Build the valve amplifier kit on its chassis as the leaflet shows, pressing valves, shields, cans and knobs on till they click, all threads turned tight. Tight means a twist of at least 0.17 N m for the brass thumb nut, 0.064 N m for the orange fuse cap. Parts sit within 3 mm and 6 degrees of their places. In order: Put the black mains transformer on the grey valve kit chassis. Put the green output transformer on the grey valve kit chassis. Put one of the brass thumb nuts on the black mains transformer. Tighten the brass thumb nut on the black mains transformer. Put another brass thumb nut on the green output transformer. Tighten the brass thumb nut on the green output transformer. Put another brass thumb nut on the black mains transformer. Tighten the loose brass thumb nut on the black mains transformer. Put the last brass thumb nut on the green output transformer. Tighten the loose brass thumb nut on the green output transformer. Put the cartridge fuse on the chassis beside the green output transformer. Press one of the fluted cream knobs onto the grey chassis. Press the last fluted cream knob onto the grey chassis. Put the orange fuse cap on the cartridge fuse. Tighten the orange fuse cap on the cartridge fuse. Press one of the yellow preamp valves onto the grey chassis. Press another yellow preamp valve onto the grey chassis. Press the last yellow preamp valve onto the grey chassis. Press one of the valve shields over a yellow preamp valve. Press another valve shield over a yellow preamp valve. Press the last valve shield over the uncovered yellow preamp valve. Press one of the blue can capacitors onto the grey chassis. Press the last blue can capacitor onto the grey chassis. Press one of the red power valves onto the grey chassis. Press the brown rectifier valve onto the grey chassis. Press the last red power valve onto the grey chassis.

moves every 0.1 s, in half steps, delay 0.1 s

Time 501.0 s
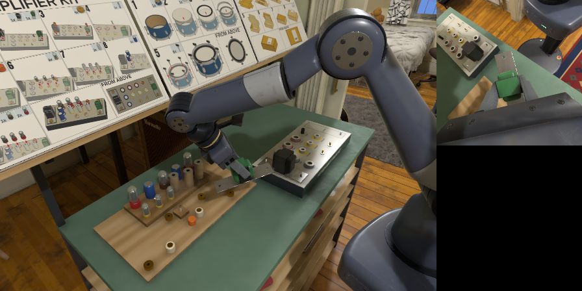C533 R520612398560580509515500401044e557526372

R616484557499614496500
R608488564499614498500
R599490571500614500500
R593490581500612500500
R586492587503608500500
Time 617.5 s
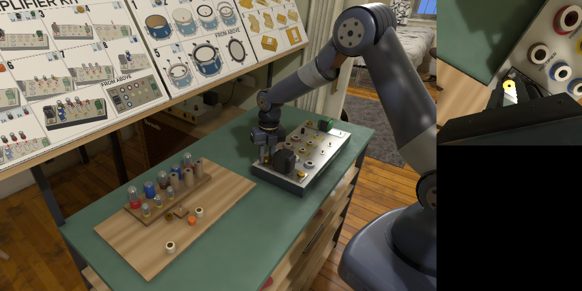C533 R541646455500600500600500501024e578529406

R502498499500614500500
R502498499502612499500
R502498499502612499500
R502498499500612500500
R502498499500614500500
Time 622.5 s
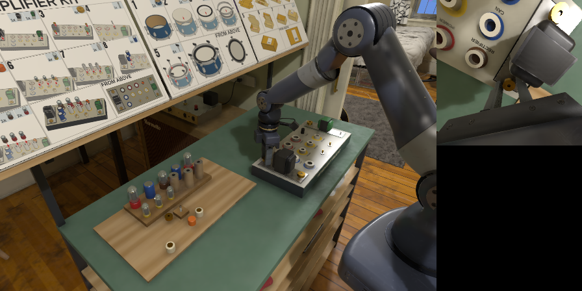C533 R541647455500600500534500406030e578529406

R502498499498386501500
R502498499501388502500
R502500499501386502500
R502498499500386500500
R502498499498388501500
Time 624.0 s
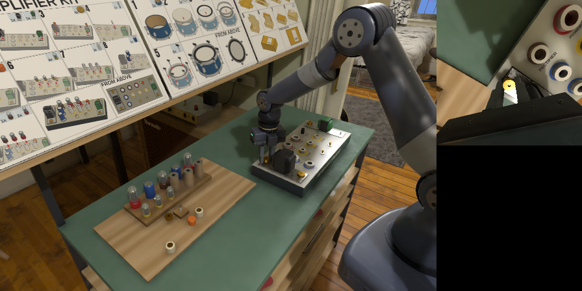C533 R541647455500600500599500511024e578529406

R502500499502614499500
R502500499502614499500
R502500499502614499500
R502500499500614500500
R502500499500614500500
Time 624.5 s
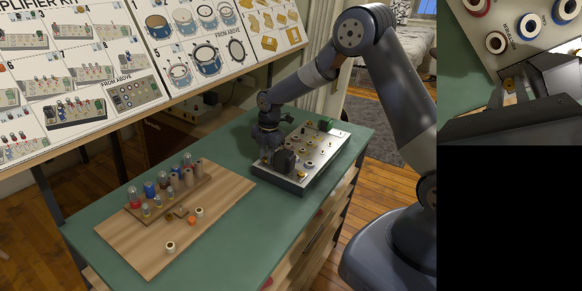C533 R541647455500600500559500420024e578529406

R502500499502614499500
R502500499502612499500
R502500499500614500500
R502500499501612502500
R502500499502612499500
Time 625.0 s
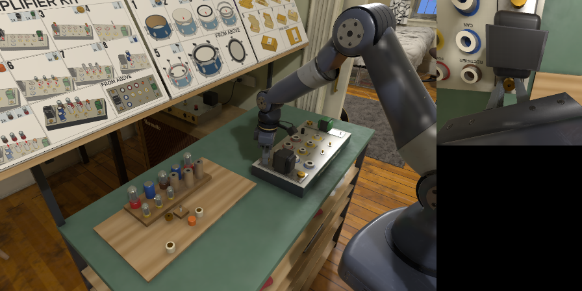C533 R541647455500600500450500414024e578529406

R502500499502612499500
R502500499502614499500
R502500499502614499500
R502500499502612499500
R502500499502614499500
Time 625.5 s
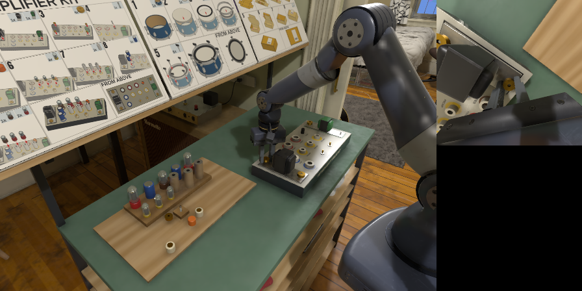C533 R541647455500600500400500500024e578529406

R502500499502614499500
R502500499502614499500
R502500499502614499500
R502500499500614500500
R502500499500612500500
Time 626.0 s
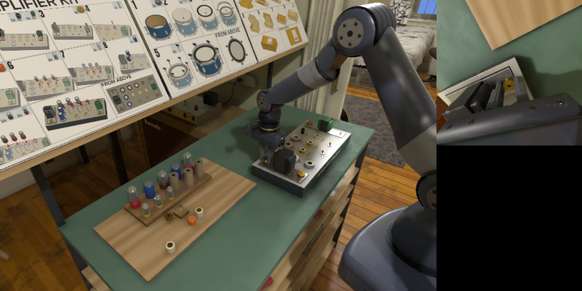C533 R541647455500600500451500587024e578529406

R502500499502612499500
R502500499502612499500
R502500499502614499500
R502500499500608500500
R502500499500566500500
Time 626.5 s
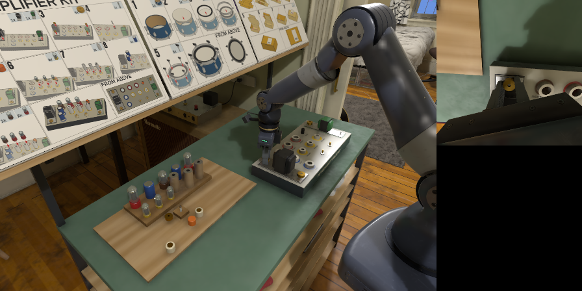C533 R541647455500600500543500590024e578529406

hold
hold
hold
R502500499501452502510
R502500499501404502507
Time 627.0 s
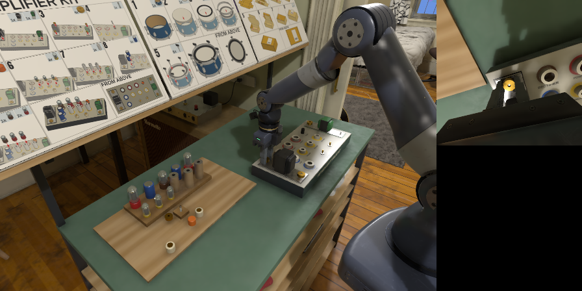C533 R541647455500600500564500577024e578529406

R500500500500384500500
R500498500500382500500
R502498499498384501500
R502498499498384501500
R503498500498382501500
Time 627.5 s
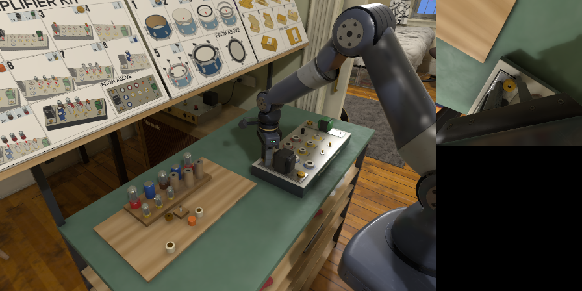C533 R541647455500600500474500597031e578529406

R502498499500382500500
R502498499500384500500
R502498499498384501500
R503498500498382501500
R502500499498384501500
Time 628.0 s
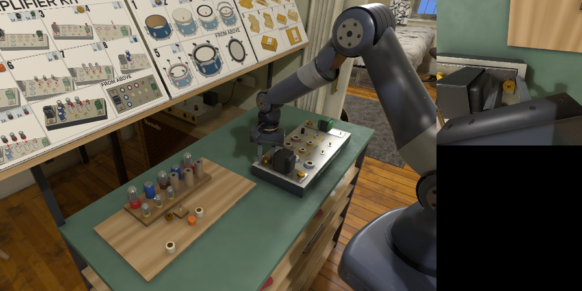C533 R541647455500600500400500510031e578529406

R502500499498384501500
R502498499500384500500
R502498499500384500500
R502498499498382501500
R503498500498384501500
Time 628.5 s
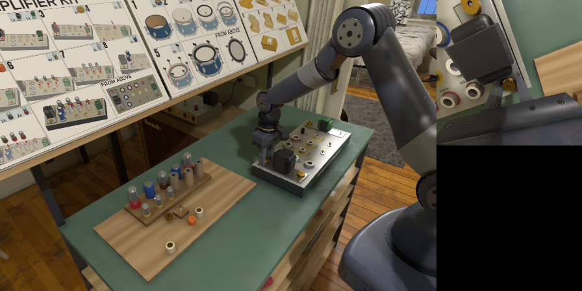C533 R541647455500600500436500423031e578529406

R503498500498384501500
R502500499500384500500
R502500499501384502500
R502498499498382501500
R502498499498392501500
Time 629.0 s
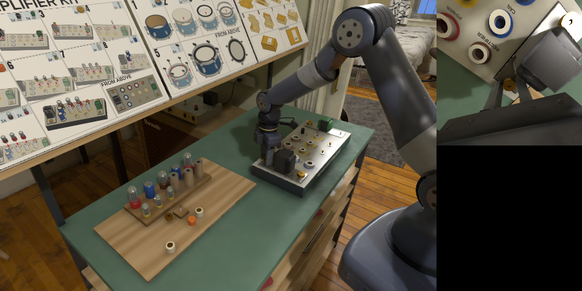C533 R541647455500600500548500412031e578529406

R502498499500430500500
hold
R502498499
hold
R502500499500508500482
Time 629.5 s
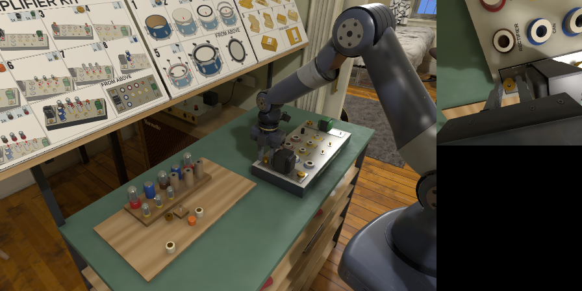C533 R541647455500600500580500439031e578529406

R502500499500548500500
R502498499501590502500
R502498499501610502500
R502498499500614500500
R502498499500612500500
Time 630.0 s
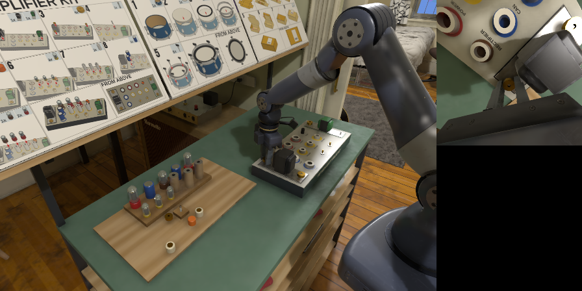C533 R541647455500600500525500403023e578529406

R502498499502614499500
R502498499502616499500
R502498499500616500500
R502498499500614500500
R503498497500612500500
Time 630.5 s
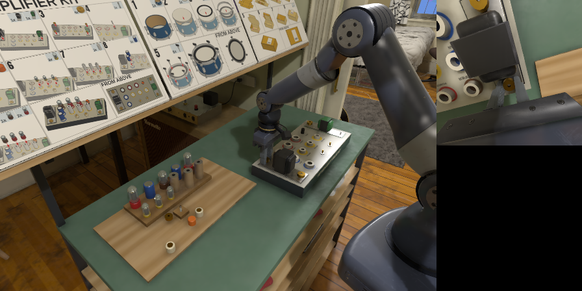C533 R541647455500600500420500440023e578529406

R502498499502614499500
R502498499502610499500
R502498499501580502500
R502498499501550502500
R502498499500534500500
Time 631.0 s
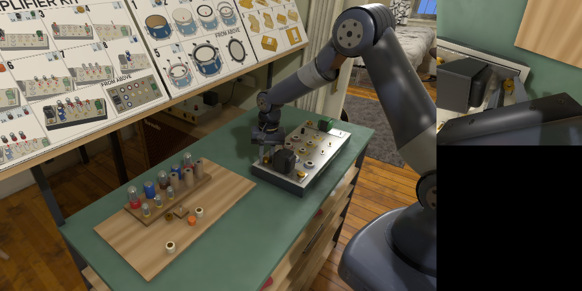C533 R541647455500600500401500517022e578529406

R502498499500532500500
R502498499500534500500
R502498499500534500500
R502498499500532500500
R502498499500532500500
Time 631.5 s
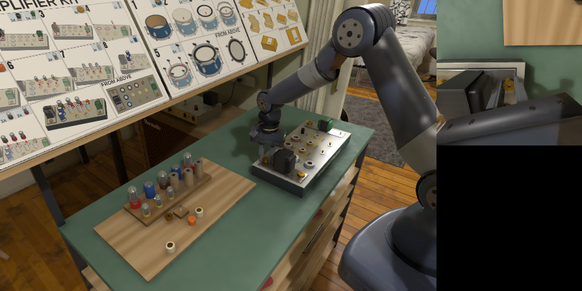C533 R541647455500600500411500546022e578529406

R502498499502534499500
R502498499502532499500
R502498499500524500500
R502498499500516500500
R502498499500514500500
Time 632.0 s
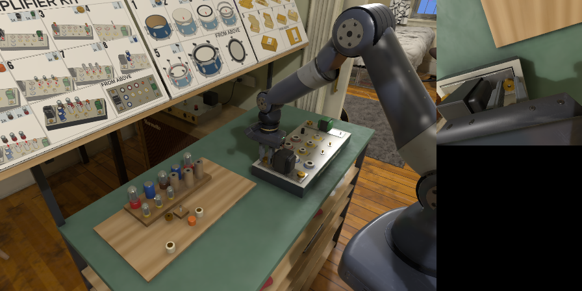C533 R541647455500600500423500564022e578529406

R502498499500514500500
R502498499500512500500
R502498499500498500500
hold
hold
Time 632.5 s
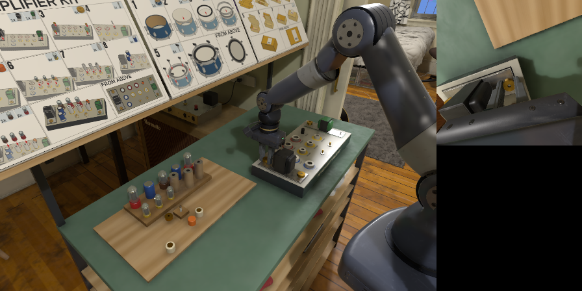C533 R541647455500600500427500568022e578529406

hold
hold
R502498499500498500511
hold
hold
hold
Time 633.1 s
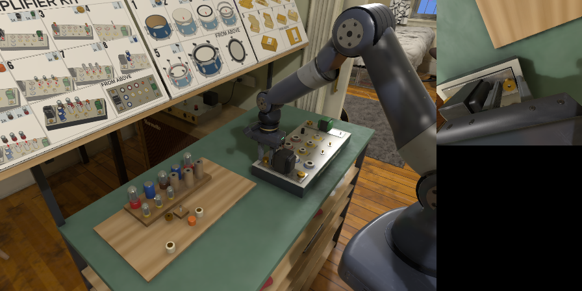C533 R541647455500600500426500568033e578529406

hold
R502488499
R499478496500502500500
R480480483497508503500
R459490466494514508500
R430498447489520512500
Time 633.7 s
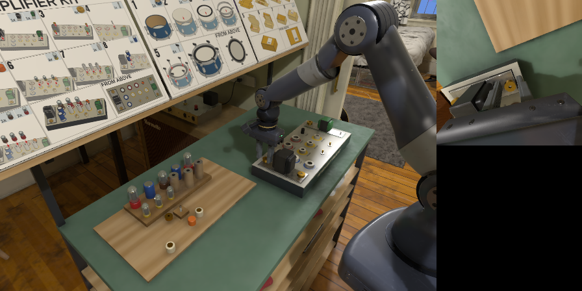C533 R538644452499600499429500570033e578528405

R408502431487528516500
R398504421487530519500
R392504418485532520500
R392504418487532522500
R391502419488532523500
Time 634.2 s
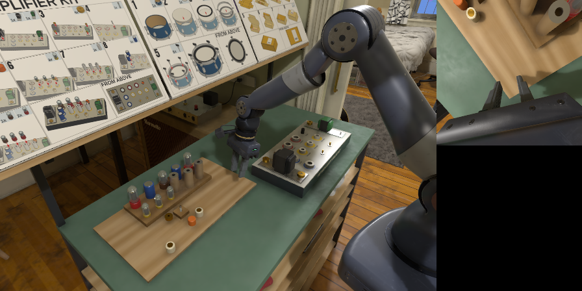C533 R508645431479597489452500588033e567530397

R392502421489530525500
R391502422491530523500
R392502423492528525500
R390502425495528525500
R393504428495526525500
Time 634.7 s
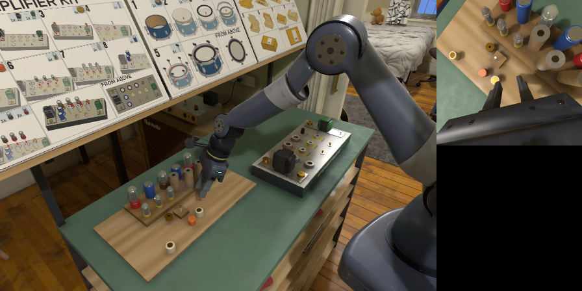C533 R481646412458590489475500597033e559532389

R401504431496524524500
R425512448497518518500
R449514464499512514500
R476510484
R493500495500502503500
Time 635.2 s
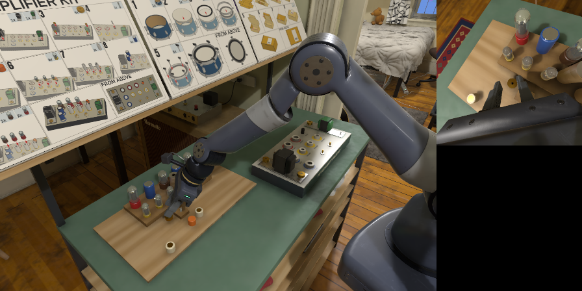C533 R461649398443582495492500600033e549538380

hold
R503498500
R503498500500500500497
hold
R503498500
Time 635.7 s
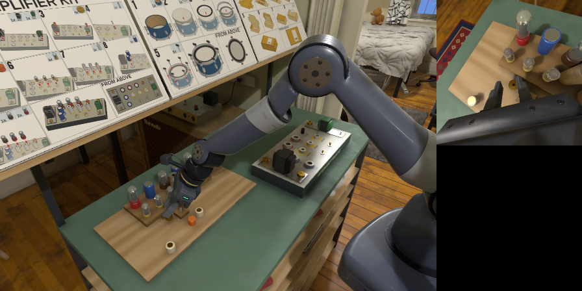C533 R460649398443582495492500600030e548539380

R501502504501502502500
R499506508
R501522507
R503536503
R503528500
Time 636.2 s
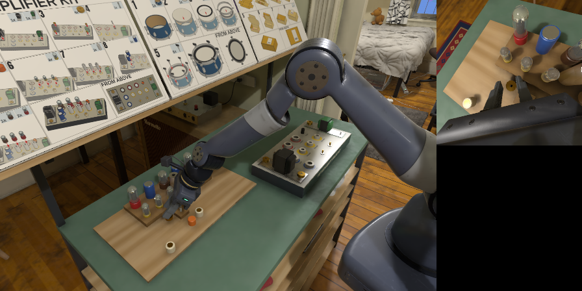C533 R460653399443582496493500600030e547541381

hold
hold
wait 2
R504498499500500500482
hold
hold
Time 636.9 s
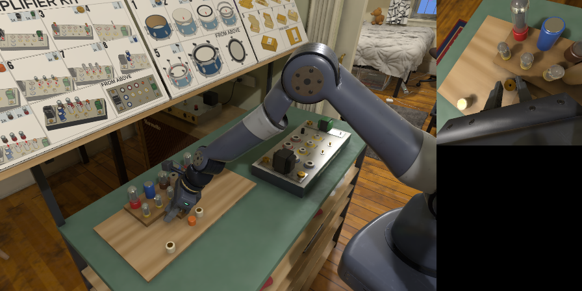C533 R460655399443582496493500600025e546543381

hold
R502494499
R502484499
R502474499
R503470500
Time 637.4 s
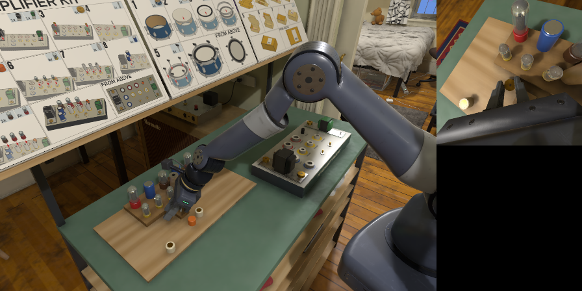C533 R460653399443582496493500600024e546542381

R501476502
hold
hold
hold
R506470501500498500500
R514442504500492500500
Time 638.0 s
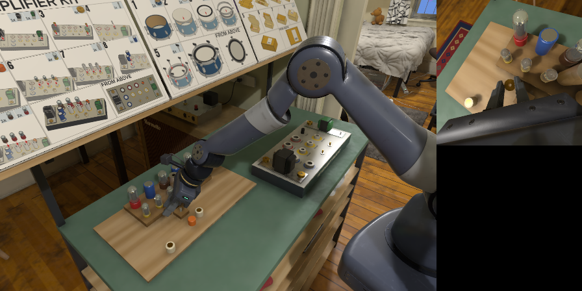C533 R460649399443582496493500600024e548539380

R537416513500472500500
R562408524500452500500
R589416538497434500500
R608436545497420500500
R622452552497410500500
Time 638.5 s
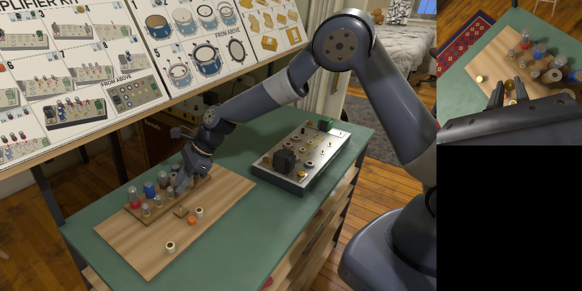C533 R472630404447582478461500592024e561528385

R628466557500406500500
R631476560500408500500
R635484562499408498500
R636488566499408498500
R637492571499406498500
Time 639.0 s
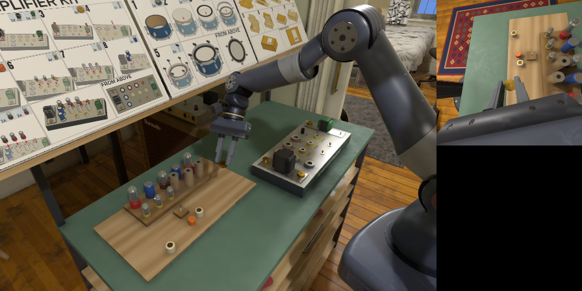C533 R510621421485582445403499525024e570531403

R633492572499410498500
R634494573499412498500
R632496577500412500500
R632496580500412500500
R629496583500414497500
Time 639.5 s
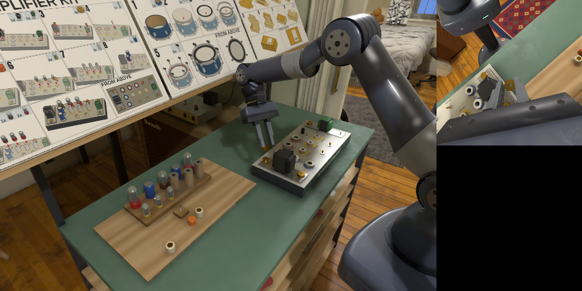C533 R542620439526583450412499453024e574534409

R629498586500414497500
R626500585500416500500
R621500586500418500500
R622502591502418499500
R620504590502418499500
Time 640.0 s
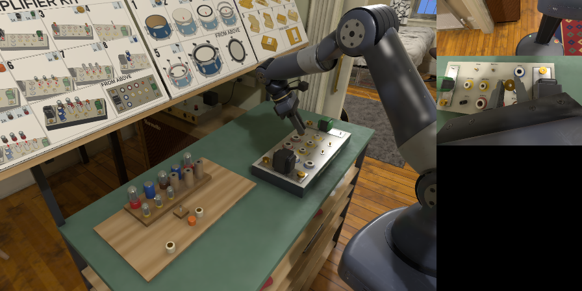C533 R575620462554583482470499405024e583529410

R616506589501420502500
R613508588501420502500
R613516588500420500500
R609524587502422499500
R599538581503428500500
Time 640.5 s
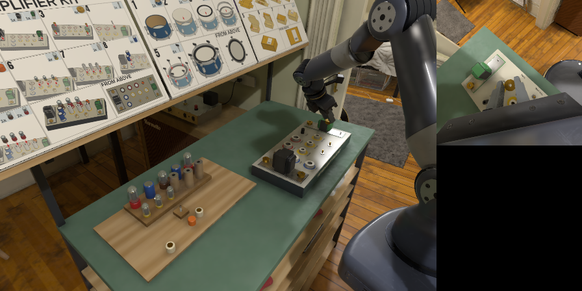C533 R609623488550583526547499412024e601522410

R589552572501436502500
R561558548500456500500
R530554524502476499500
R509534508503490500500
R503516500
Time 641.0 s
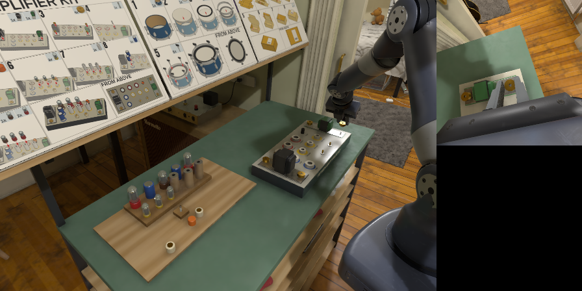C533 R625635502536582544578500437024e611527416

hold
hold
R500500500
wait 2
R500500497
R500502497
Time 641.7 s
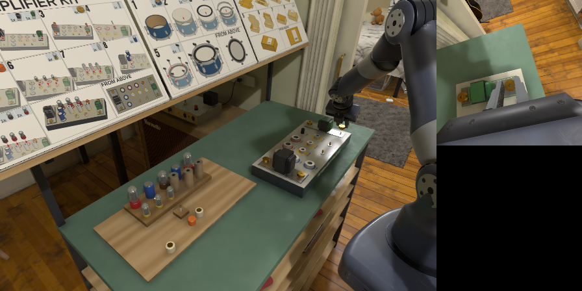C533 R626637502535582545579500438024e611528418

R502506499
R502508499
R502510499
R500510497
R500510497
